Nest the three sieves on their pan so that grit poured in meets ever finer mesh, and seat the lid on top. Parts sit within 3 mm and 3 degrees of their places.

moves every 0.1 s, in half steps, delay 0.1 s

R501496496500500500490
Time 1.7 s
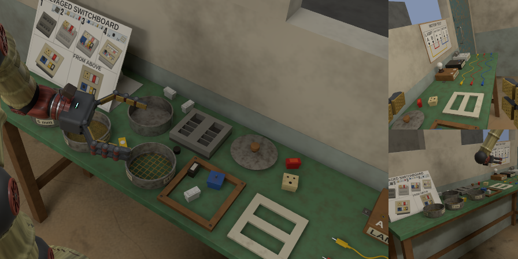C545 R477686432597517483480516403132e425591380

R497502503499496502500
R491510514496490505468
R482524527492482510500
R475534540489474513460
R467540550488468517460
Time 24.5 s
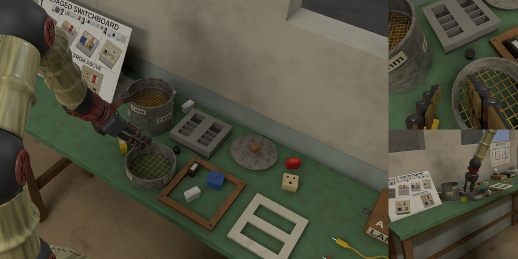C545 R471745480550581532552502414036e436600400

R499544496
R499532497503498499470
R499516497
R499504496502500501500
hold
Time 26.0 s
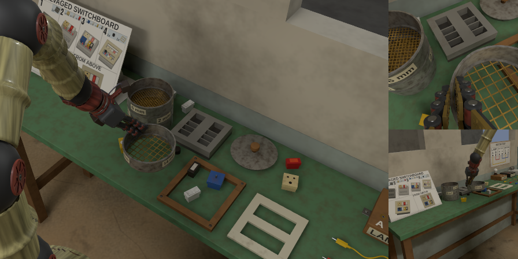C545 R470730479549581533552503415006e436592392

R501438498
R501468498
R501486498
hold
hold
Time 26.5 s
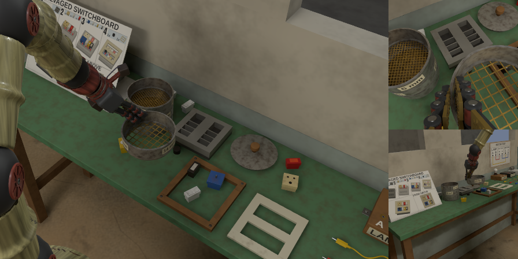C545 R471719480549581533552503415006e436585386

hold
hold
hold
R499494496
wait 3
R497490514499496497500
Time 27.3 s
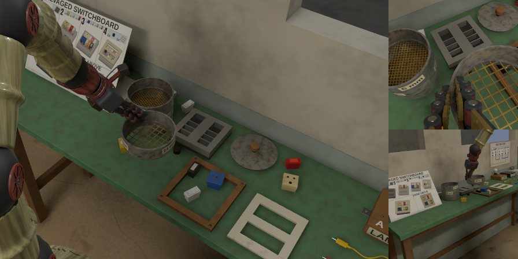C545 R470719479549581533552503415006e436585386

R495482537499492497500
R489472566498488499500
R484466584498484499500
R482462602500480500500
R480466608500478500500
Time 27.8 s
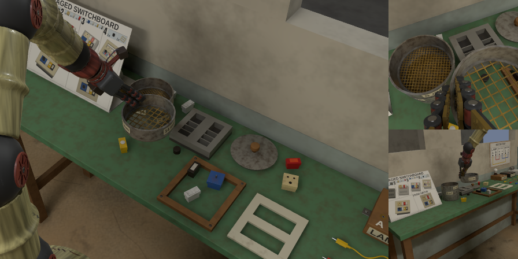C545 R467714497546581537561501421006e435586394

R481480604500480500500
R484498592501482498500
R488508568503486499500
R492508544503490499500
R498500518
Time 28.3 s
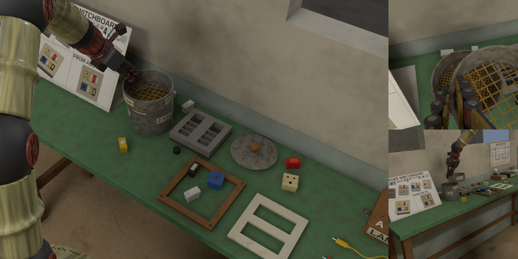C545 R464714518541581542571501430006e435591404

hold
hold
hold
R500500513
R500506530500500500500
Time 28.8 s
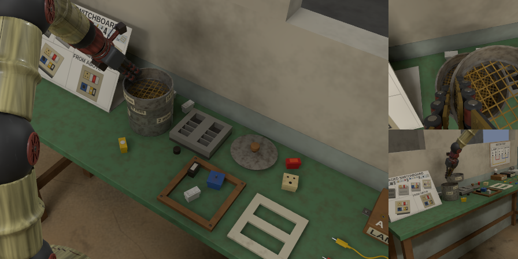C545 R464714521540581543572501431006e436593407

R501510545501500503500
R501512549503500503500
R502506541
R501506526504500501500
R498508510
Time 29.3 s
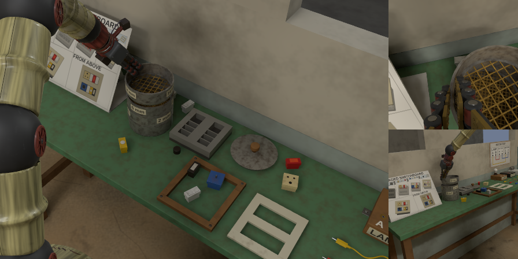C545 R464718532538581544572504430006e436599415

R499514502
R499518496499498497500
R501518496497500497500
R499516496495500496500
R499514497495500496500
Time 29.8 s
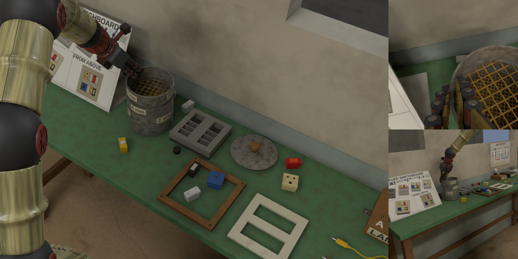C545 R464723533539581544572503431006e436602417

hold
R499500496
hold
hold
R501500496500500500512
hold
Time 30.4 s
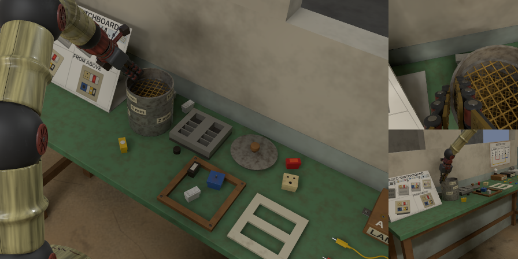C545 R464724533540581543572501431006e436603418

hold
hold
hold
hold
R499494496
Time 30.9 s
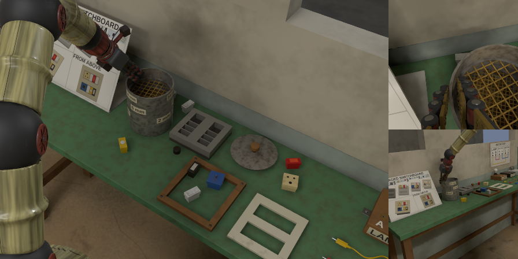C545 R464725533540581543572501431019e436604418

hold
R499484496501500498509
R499466497
R501442496500500500521
R506424494500502500500
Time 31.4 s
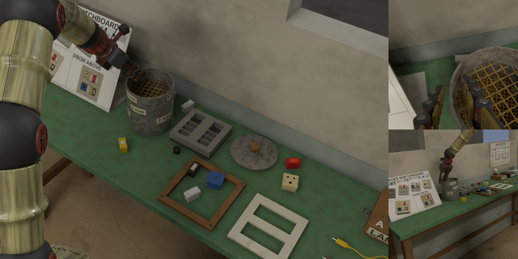C545 R464721533540581543572501431029e436601416

R527420484500506500525
R554434469500510500500
R584456456500512500500
R605478446501514498500
R614498444501514498500
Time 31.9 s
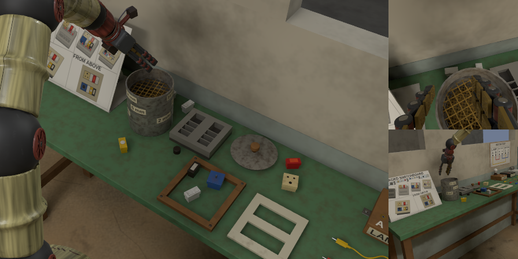C545 R474706528543581541568501427056e439593409

R615512442501514498500
R612520443501514498500
R610530442499516497500
R610532444499516496500
R610536444501514496500
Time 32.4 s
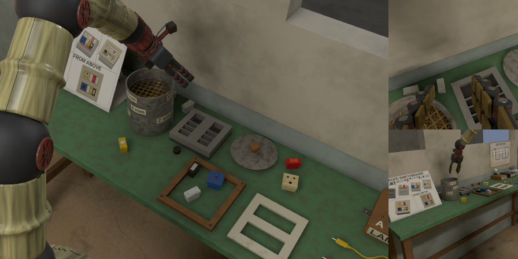C545 R505711513549580535558500418056e453593405

R608538443501514498500
R608540443501514498500
R607542445501516496500
R605546445501516496500
R603548446501514498500
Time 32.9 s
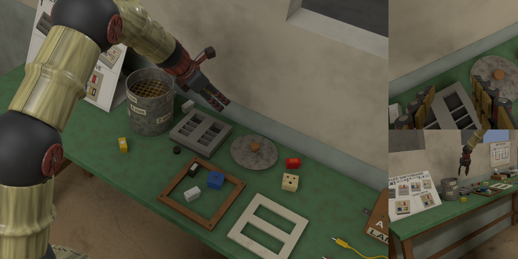C545 R531721501553579529548500412056e463597405

R605550446501514498500
R599550449501514498500
R587552453501514496500
R567546463501510496500
R540540476501508498500
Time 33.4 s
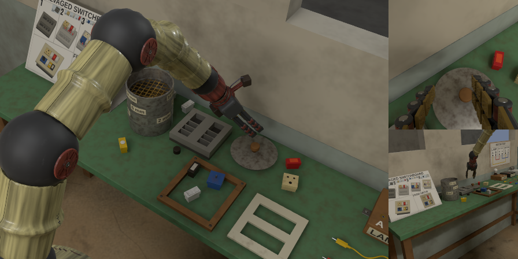C545 R558736487558578522536500407056e479609406

R519526490
R504512495
hold
R499496496
hold
